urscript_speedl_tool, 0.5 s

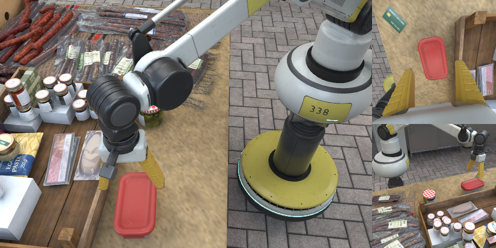R -124 629 391, 0 100 0, -100 0 -3, 103. Camera 769, 0 73 68, 100 0 0

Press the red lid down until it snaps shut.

speedl(in_tool([0.000, 0.000, -0.030, 0.00, 0.00, 0.00]), a=5)
rq_move(1)
